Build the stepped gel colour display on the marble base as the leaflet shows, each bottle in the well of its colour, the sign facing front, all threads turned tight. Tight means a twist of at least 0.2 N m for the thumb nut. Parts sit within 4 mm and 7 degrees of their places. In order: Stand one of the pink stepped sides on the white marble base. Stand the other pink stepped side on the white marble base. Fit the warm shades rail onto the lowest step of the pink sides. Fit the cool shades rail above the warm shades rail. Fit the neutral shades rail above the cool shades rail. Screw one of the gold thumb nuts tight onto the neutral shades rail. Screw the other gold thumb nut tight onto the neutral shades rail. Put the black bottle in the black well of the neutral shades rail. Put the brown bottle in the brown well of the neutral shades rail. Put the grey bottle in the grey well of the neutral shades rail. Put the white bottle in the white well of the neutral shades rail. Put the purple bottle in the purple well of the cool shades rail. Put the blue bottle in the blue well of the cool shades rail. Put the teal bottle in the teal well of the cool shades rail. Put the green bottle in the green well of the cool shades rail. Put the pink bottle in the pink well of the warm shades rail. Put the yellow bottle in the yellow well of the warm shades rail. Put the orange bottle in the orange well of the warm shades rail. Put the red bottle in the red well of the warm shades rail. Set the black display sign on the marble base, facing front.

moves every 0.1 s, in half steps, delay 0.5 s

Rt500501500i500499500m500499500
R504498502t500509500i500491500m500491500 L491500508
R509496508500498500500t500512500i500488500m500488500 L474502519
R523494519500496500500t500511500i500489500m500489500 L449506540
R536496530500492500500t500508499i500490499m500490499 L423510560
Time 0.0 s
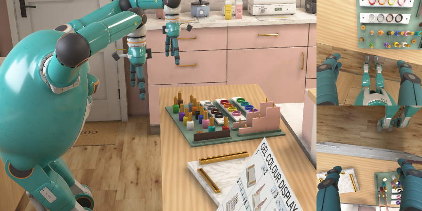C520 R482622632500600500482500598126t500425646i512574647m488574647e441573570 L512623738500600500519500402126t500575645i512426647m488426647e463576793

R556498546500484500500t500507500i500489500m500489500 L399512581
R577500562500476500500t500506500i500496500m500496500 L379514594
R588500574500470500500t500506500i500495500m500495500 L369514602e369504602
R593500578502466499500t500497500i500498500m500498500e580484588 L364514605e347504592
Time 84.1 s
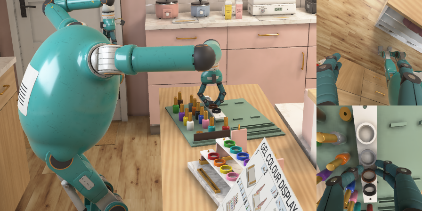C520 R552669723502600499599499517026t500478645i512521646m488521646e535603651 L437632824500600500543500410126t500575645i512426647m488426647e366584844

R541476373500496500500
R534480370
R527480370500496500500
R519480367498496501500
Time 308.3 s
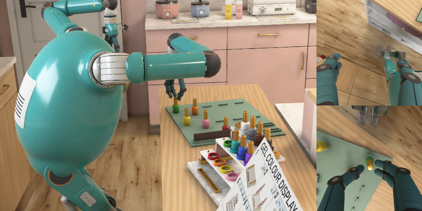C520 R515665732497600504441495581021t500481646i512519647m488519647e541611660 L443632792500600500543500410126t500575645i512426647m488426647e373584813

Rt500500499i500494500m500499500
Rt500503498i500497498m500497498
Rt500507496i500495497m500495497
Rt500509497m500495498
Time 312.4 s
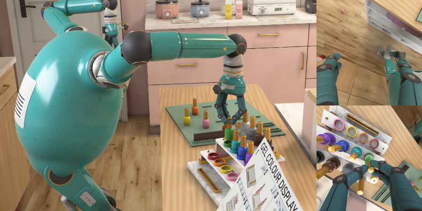C520 R553639599496600504428495569004t500489645i512510646m488511646e486573570 L443632792500600500543500410126t500575645i512426647m488426647e372584813

hold
R500502500501500502500
R500506500503500501500
R502510499503500501500
R502510499503500501500
R502512499
R500512500
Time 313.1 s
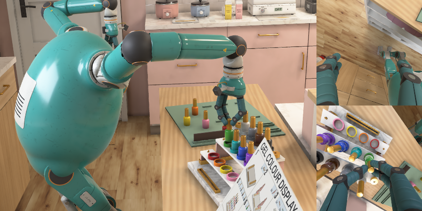C520 R553640599496600504428495569004t500489645i512510646m488511646e486573570 L443632792500600500543500410126t500575645i512426647m488426647e372584813

R500512500
R500510500
R500506500
hold
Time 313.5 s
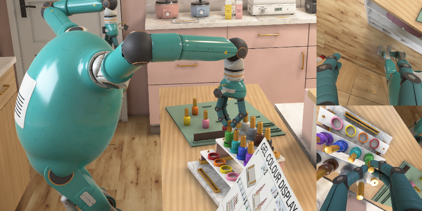C520 R553642599495600506428493569004t500489645i512510646m488511646e487574570 L443632792500600500543500410126t500575645i512426647m488426647e372584813

hold
R500502500t500504498i500497499m500496499
Rt500500501i500499500m500499500
Rt500498500i500502500m500502500
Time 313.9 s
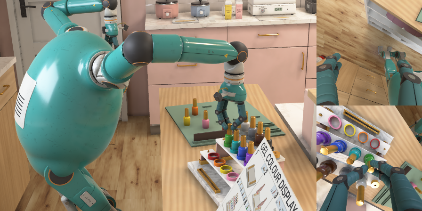C520 R553645598495600506428493569004t500489645i512510646m488511646e487574570 L443632792500600500543500410126t500575645i512426647m488426647e372584813

R500500500t500497500i500503500m500503500
Rt500496500i500504500m500504500
R500496500t500492500i500509500m500508500
R500488500t500489500i500513500m500512500
R500476500t500490500i500510500m500509500
R497458506t500494500e494504497
R491446517
R474458552500502500500
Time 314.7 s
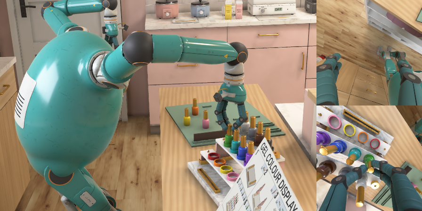C520 R553645598495600506428493569011t500486645i512513646m488514647e487574570 L443632792500600500543500410126t500575645i512426647m488426647e372584813

R455482587500506500500
R451510608500510500500
R460528615500512500500
R472536620501514502500
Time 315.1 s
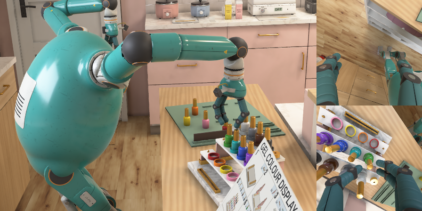C520 R553640599495600506428493569032t500475646i512524647m488524647e486574569 L443632792500600500543500410126t500575645i512426647m488426647e373584813

R482536623501516502500
R492534624500518500500
R497534624500518500500
R501534624500518500500e615568568
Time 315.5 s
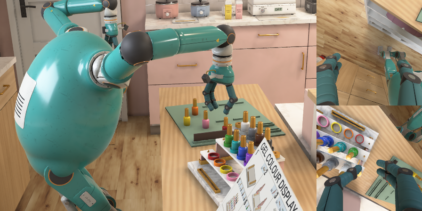C520 R545635615496600505431494572033t500474646i512525647m488525647e486574570 L443632792500600500543500410126t500575645i512426647m488426647e373584813

R503534623500518500500
R504532624500516500500
R504534620500514500500
R505534605502510499500
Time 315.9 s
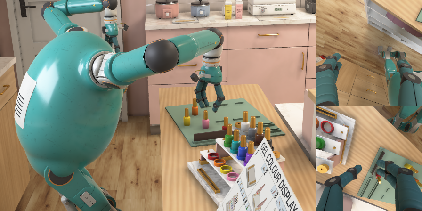C520 R541643641497600505439494579033t500474646i512525647m488525647e505583575 L443632792500600500543500410126t500575645i512426647m488426647e373584813

R503532586502508499500
R500530553
R499526523
R500516504
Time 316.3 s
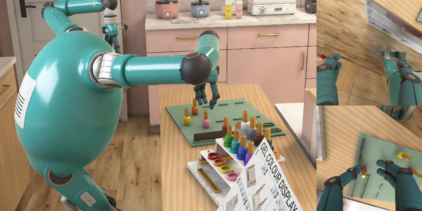C520 R542650668497600504450495586033t500474646i512525647m488525647e528597593 L443632792500600500543500410126t500575645i512426647m488426647e373584813

hold
hold
hold
hold
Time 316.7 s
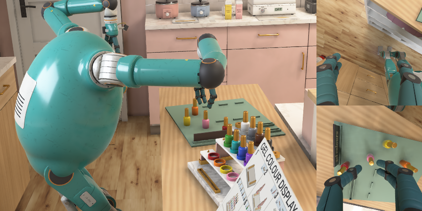C520 R542657687498600504455496589033t500474646i512525647m488525647e538606610 L443632792500600500543500410126t500575645i512426647m488426647e373584813

R500506500t500505500i500495500m500495500
R500514500500502500500e499500498
R500526500t500505500i500495500m500495500e499504498
R501532502t500505500i500495500m500495500
R500530500t500505500i500495500m500495500
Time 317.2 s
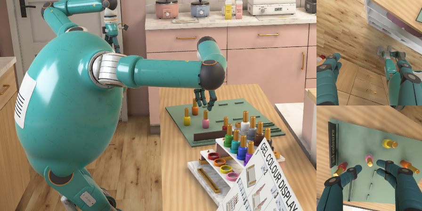C520 R542659687498600504455495589033t500474646i512525647m488525647e538607611 L443632792500600500543500410126t500575645i512426647m488426647e373584813

R500518500t500505500i500495500m500495500
R500508500t500505500i500495500m500495500
Rt500505500i500495500m500495500
Rt500505500i500495500m500495500
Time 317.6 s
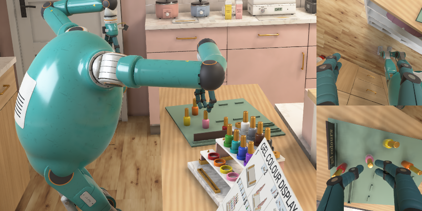C520 R543662687498600504456495590025t500479646i512520647m488521647e538607610 L443632792501600500543500410126t500575645i512426647m488426647e372584813

Rt500505500i500495500m500495500
Rt500500499i500495500m500499500
Rt500502499i500499499m500498499
Rt500506498i500497499m500495498
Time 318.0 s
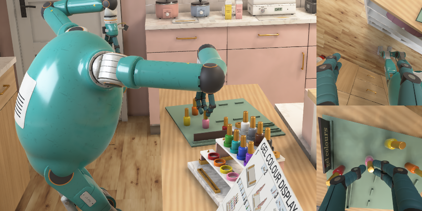C520 R543666688498600504456495590013t500485646i512515647m488515647e538609610 L443632792500600500543500410126t500575645i512426647m488426647e373584813

Rt500510496i500496497m500493497
Rt500508497i500496498
Ri500495498
R500498500t500507497
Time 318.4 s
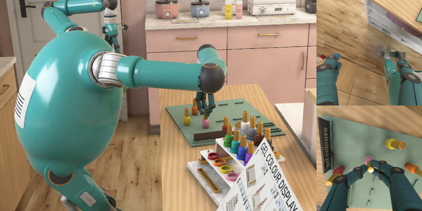C520 R543666688498600504456495590007t500488646i512511647m488513647e538609610 L443632792500600500543500410126t500575645i512426647m488426647e372584813

R500488500m500493497
R499476498
R495458487t500508497
R486444471m500492497
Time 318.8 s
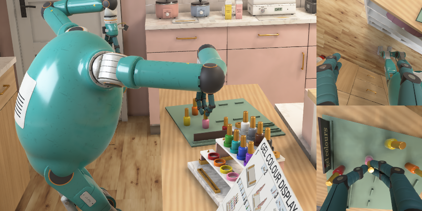C520 R543667687498600504456495590005t500489645i512510646m488512647e538609610 L443632792500600500543500410126t500575645i512426647m488426647e373584813

R468440440i500495498
R453448409498502501500
R446460388t500509496i500494498
R446470381499504503500t500510496m500491497
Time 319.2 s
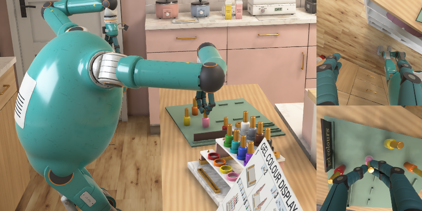C520 R542664687498600504456495590005t500489645i512510646m488512647e538608610 L443632792500600500543500410126t500575645i512426647m488426647e372584813

R457474375499506503500
R470474370499506503500
R489474368499506503500t500509496e334408431
R506474370498506501500e347428458
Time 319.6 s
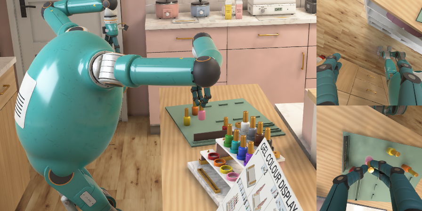C520 R536652675499600504456495590004t500489645i512510646m488512647e532600598 L443632792500600500543500410126t500575645i512426647m488426647e372584813

R524474372500506500500e374452477
R535474372500508500500e404470488
R540474372498508501500
R542474372498506501500
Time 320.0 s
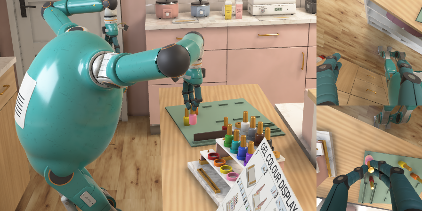C520 R527646648498600505460495591004t500490645i512509646m488512647e505582575 L443632792500600500543500410126t500575645i512426647m488426647e372584813

R542474372497506499500
R541476371497506499500
R542478372497504499500
R542484372497504499500
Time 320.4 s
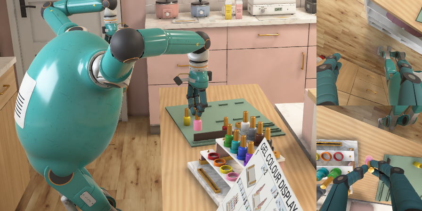C520 R531640620498600506465494593004t500490645i512509646m488512647e477571569 L443632792501600500543500410126t500575645i512426647m488426647e372584813

R540506376498504501500
R537532387
R528556420
R516568456497500499500
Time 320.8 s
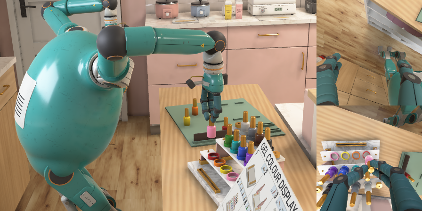C520 R539635593498600506469493595004t500490645i512509646m488512647e469569568 L443632792500600500543500410126t500575645i512426647m488426647e372584813

R506556483
R502534496
R501518502
R501510502
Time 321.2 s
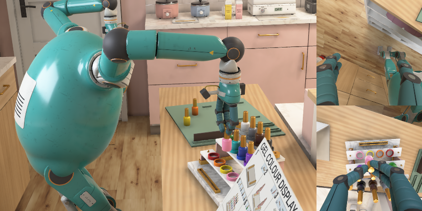C520 R547635566497600507472493596004t500490645i512509646m488512647e475571568 L443632792501600500543500410126t500575645i512426647m488426647e372584813

R500508500
R500506500
hold
hold
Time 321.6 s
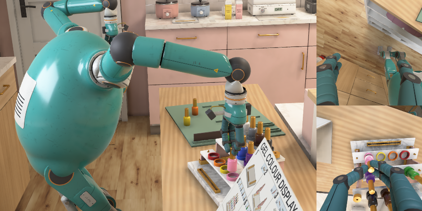C520 R550647560498600506472494596004t500490645i512509646m488512647e478574567 L443632792500600500543500410126t500575645i512426647m488426647e372584813

hold
hold
hold
R500502500502500499500
